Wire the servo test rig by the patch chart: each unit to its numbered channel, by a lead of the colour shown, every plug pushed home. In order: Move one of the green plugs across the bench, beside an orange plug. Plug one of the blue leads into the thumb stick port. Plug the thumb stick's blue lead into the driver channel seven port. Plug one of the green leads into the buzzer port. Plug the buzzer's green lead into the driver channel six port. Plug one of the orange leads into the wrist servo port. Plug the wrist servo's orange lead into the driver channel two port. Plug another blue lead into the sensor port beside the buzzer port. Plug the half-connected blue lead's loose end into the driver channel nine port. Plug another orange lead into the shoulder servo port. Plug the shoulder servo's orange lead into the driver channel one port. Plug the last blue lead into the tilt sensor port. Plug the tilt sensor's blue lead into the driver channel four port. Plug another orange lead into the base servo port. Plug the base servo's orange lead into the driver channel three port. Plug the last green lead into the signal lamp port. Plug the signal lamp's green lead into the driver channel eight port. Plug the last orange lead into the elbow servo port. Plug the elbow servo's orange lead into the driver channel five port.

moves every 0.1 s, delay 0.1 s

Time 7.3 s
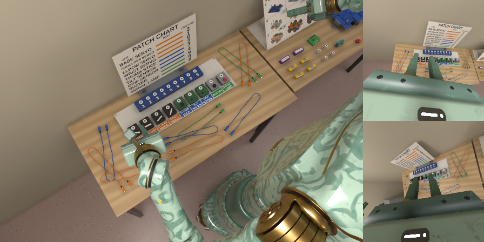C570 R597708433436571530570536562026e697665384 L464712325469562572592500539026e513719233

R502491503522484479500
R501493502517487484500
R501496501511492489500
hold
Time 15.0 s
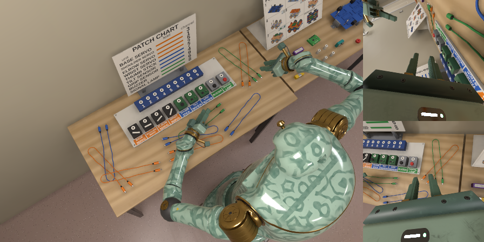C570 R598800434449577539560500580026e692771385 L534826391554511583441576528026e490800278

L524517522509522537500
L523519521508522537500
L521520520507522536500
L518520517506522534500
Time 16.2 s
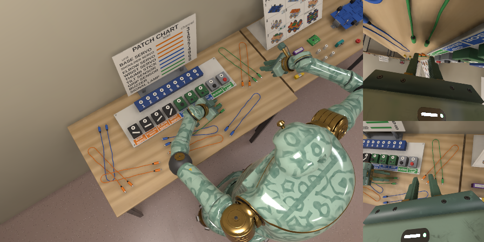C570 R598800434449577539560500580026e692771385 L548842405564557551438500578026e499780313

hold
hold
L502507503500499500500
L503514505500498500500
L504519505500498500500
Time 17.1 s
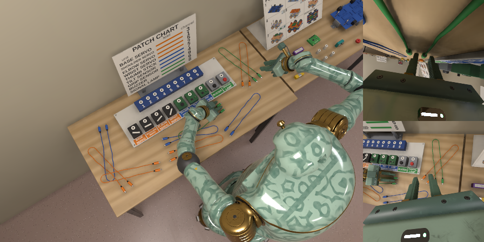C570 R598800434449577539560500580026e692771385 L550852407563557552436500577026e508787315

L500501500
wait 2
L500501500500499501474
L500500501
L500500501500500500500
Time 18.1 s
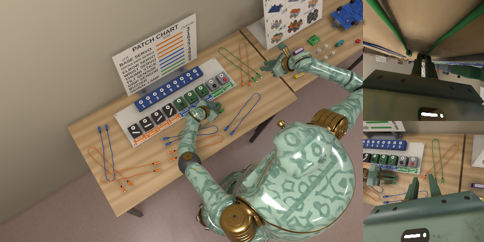C570 R598800434449577539560500580026e692771385 L550852407563557553436500577010e508787315

L499467498
L497455496501500498500
L495449494502500497500
L491447495503499496500
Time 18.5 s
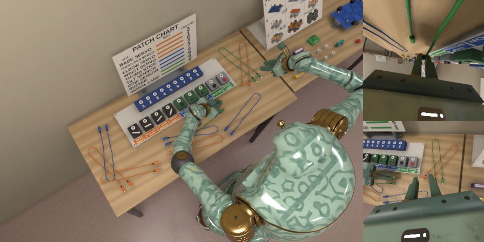C570 R598800434449577539560500580026e692771385 L549838406563556554435500576010e496776312

L486448497504496495500
L477452501505491494500
L469456505506486495500
L462461507506482495500
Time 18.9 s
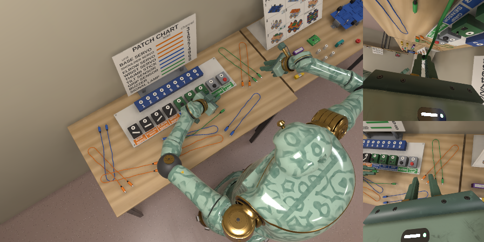C570 R598800434449577539560500580026e692771385 L541816406561548563428500569010e485765306

L457466507505478496500
L454472504505475497500
L453476501505473497500e492450494
L450480496505471498500
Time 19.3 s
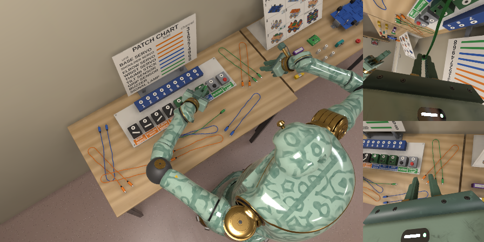C570 R598800434449577539560500580026e692771385 L523802408538539584409500542010e479748301

L448484491504469500500
L449487486504467501500e501471496
L451490482503466501500e496490491
L454494476502465501500e492505488
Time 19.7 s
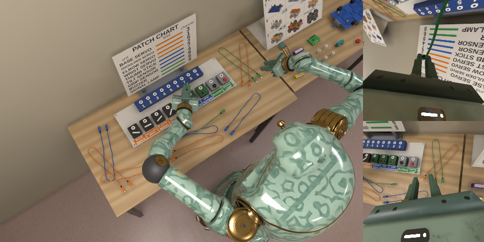C570 R598800434449577539560500580026e692771385 L501796404498533594400500497010e478736298

L456496472501465501500e494509492
L461498467500465501500e497510497
L465500464500464501500e499513501
L468501461500463500500e501517505
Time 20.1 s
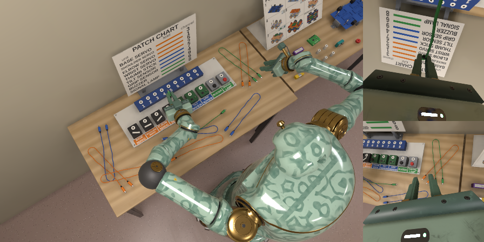C570 R598800434449577539560500580026e692771385 L483794391452531582414500449010e476740295

L471503458499464500500
L475504455498465499500
L478504453498465498500e501520502
L482506450498466497500e502513503
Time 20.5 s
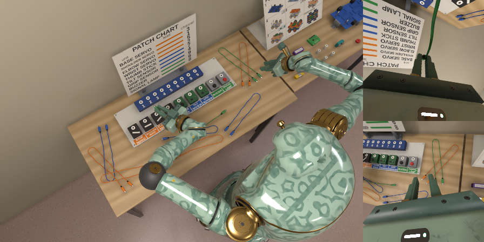C570 R598800434449577539560500580026e692771385 L471795373418533547450500413010e476748295

L486507449499468497500e503504505
L488509448499469496500e501498502
L491510447499471495500e502488503
L494513446499473495500e501479501
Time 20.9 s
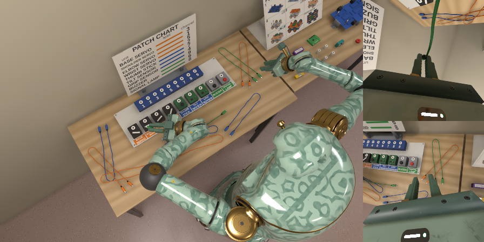C570 R598800434449577539560500580026e692771385 L465798351408538506493501400010e475746295

L496515445500475494500e501479499
L498518446501477494500e497487492
L498522448501480494500
L497528451501484493500
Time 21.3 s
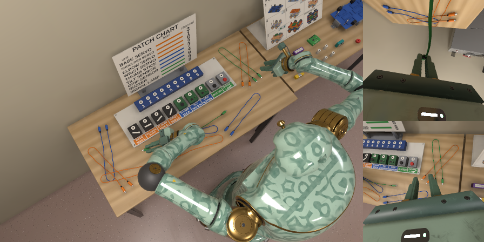C570 R598800434449577539560500580026e692771385 L463805328414545477527501404010e474741291

L495533456502488493500
L491539464502492494500
L488543471502496495500e490539466
L487547478502498496500
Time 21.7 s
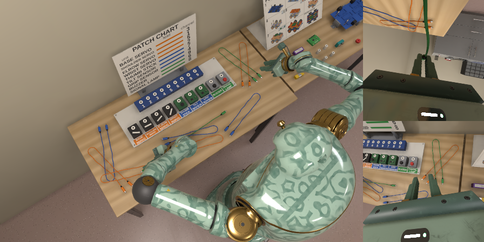C570 R598800434449577539560500580026e692771385 L459820311423553465542500409010e469752279

L487548484502500497500
L490549489501501498500
L493548492501501498500
L497542495
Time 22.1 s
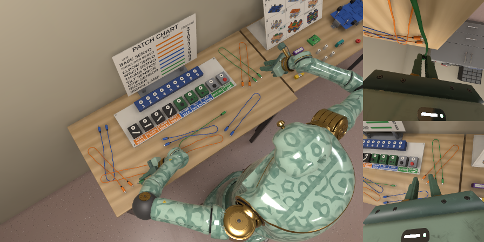C570 R598800434449577539560500580026e692771385 L454840304425556464543500410010e470768272

L499532498
L500518500
L501506501
hold
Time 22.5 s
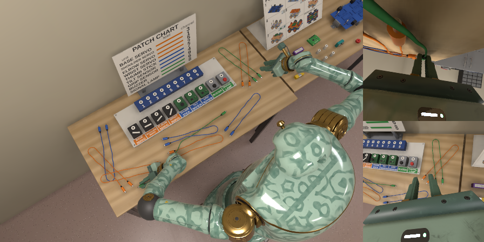C570 R598800434449577539560500580026e692771385 L453852303425557465542500409010e472773273

hold
L500500500500500500516
hold
hold
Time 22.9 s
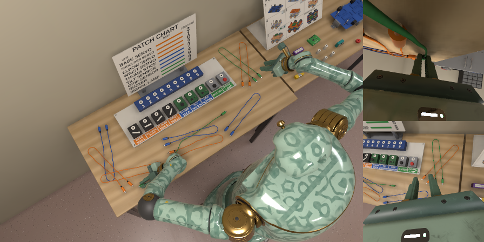C570 R598800434449577539560500580026e692771385 L453852303425557465542500409026e472773273

hold
L500498500
L500488499
L499474498
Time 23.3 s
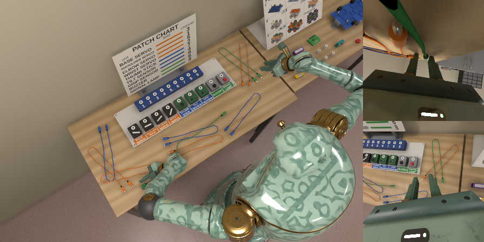C570 R598800434449577539560500580026e692771385 L453851304425557465542500409026e471772272

L496460494
L493452488
L489452478
L485457469
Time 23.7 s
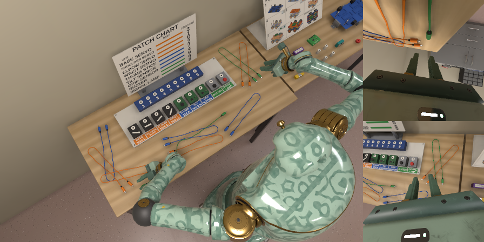C570 R598800434449577539560500580026e692771385 L451834300425557466542500409026e467760262

L482468464
L481480464
L484490470
L489495478
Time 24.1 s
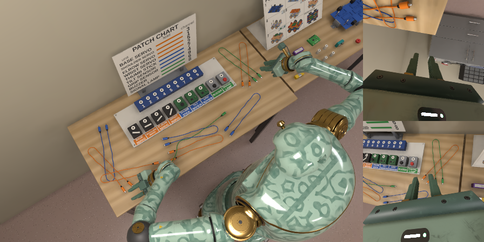C570 R598800434449577539560500580026e692771385 L444822286426557466542500409026e467754243

L495498488
hold
hold
hold
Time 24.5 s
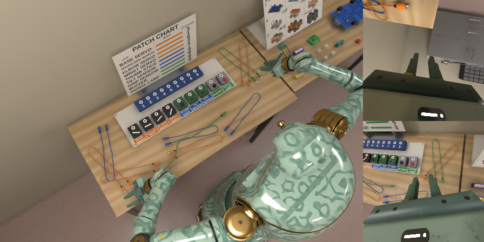C570 R598800434449577539560500580026e692771385 L442821281425557466542500409026e468754240

B502500497
B507499488
B514498476
B520497466
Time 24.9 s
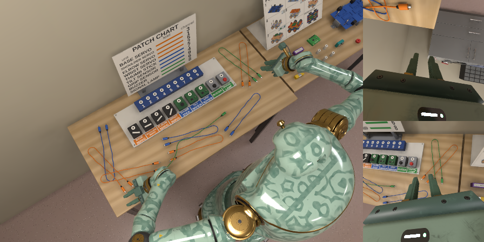C570 R600800435450576540562500578026e694771384 L441821286424557467540500408026e465754247

B524496461
B524496460
B521497464
B517498472
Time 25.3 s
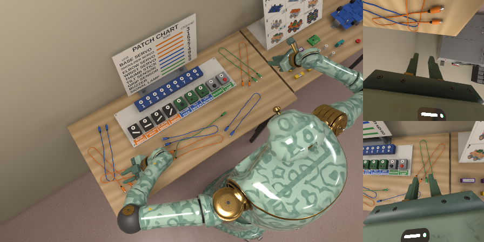C570 R611800443455577545570500571026e698771381 L436821313421557476529500404026e455754270

B510499484
hold
L500499498
hold
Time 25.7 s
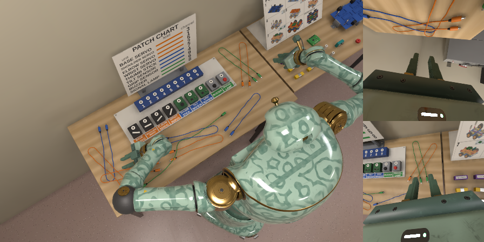C570 R615800445456577547573500568026e700771380 L435821322420557479525500403026e453754277

hold
hold
hold
hold
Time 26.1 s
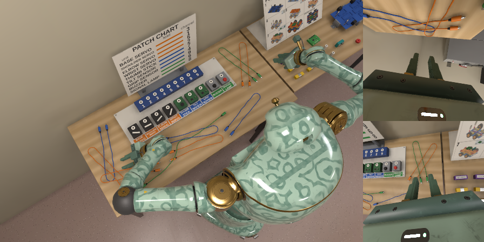C570 R615800445456577547573500568026e699771380 L435821322420557479525500403026e453754276

R489500492500494504500 L502497495507498497500
R476501484501488509500 L504495490516496494500
R464501475502484514500 L506493482524494490500
R455503469503481518500 L508492478529491486500
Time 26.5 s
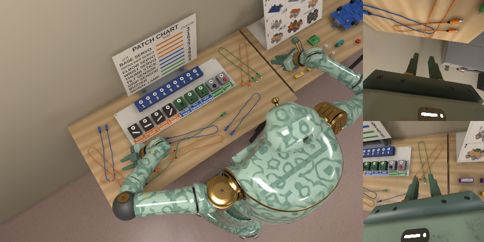C570 R609801441445572542565505576026e699775378 L436820319425564485530513405026e455752263

R450504467505480519500 L509491477531489483500
R449506468509481519500e484537490 L509490477531487481500
R448508473514481517500e477544490 L509491476530485479500
R446510476518482515500e470545493 L509492475528485477500
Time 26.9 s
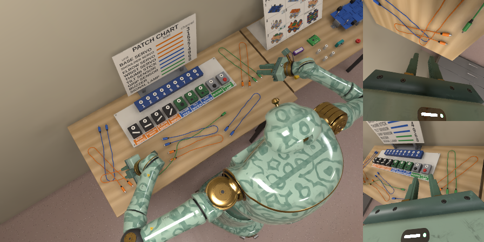C570 R588803428419551529539510592026e692790375 L440816309445583507553541426026e469750233

R446510476522483511500e467541495 L509493475526484476500e550507450
R448509473524484508500e465537496 L509493474524483474500e547509460
R450507470526484505500e466530498 L510494474522482471500e541507471
R451507468527484503500e467525500 L511495473520482470500e534504479
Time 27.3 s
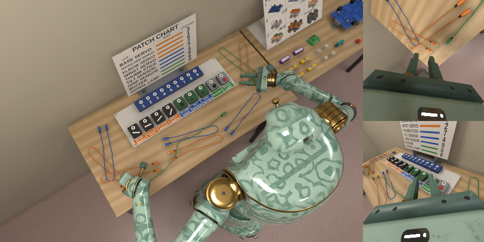C570 R565808418407530520515482597026e678806374 L444813298473591530582538458026e489753215

R454506465528484502500e468519503 L510495475516484471500e525501486
R457507464529484501500e470516505 L509496476512487474500e517500491
R459508464530483500500e471512508 L508497479508491480500e512499494
R461509464531483500500e471508511 L507498483505494487500e509499496
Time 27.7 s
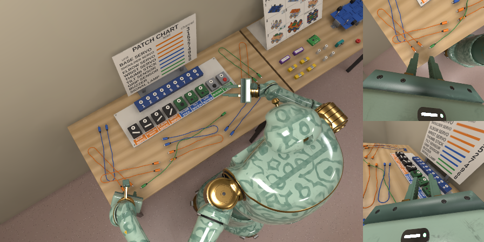C570 R546811403403523509494444582026e664813376 L448811288500588547598509484026e498754210

R463510464533482500500e472505513 L504499490502497493500
R465511466534482500500
R466512468534483500500
R467513468535483501500
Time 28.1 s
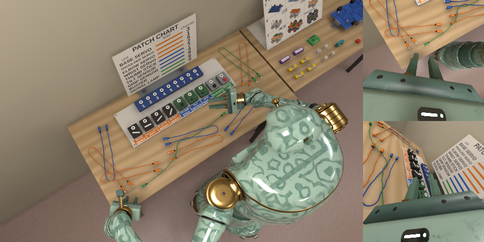C570 R530815389403522495478412543026e652815382 L449811284506586550599500487026e499753209

R469513469535482501500
R470514472536481501500e467493520
R471515474536481502500
R471515476536482502500
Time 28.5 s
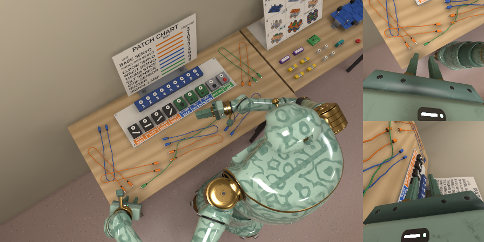C570 R516821377405527482475404487026e638812390 L449811284506587550599500487026e499753209

R471515477536481502500
R472516478536480503500
R472517479536480503500
R473517480536481503500
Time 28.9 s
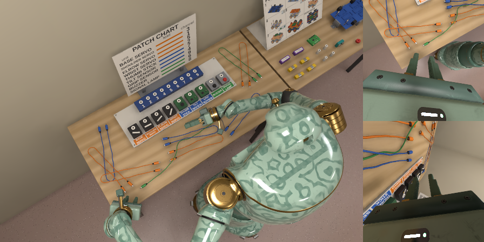C570 R503828367410535473490425435026e620805397 L449811284506587550599500487026e499753209

R473518481537480502500e455481505
R475519482536480501500e455479502
R479518486533481501500
R484516490530482501500
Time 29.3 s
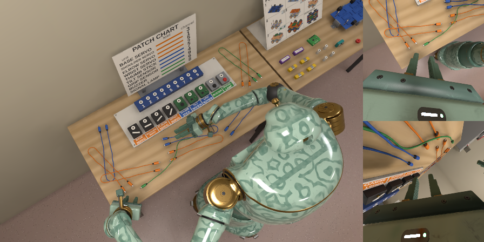C570 R491836359418548470515468406026e602796399 L449811284506587550599500487026e499753209

R490514493524485501500
R494510496518489501500
R497505498510494500500
hold
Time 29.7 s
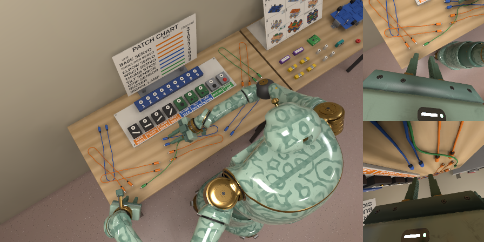C570 R487841356423557472534500406026e593790399 L449811284506587550599500487026e499753209

R501500500
hold
hold
hold
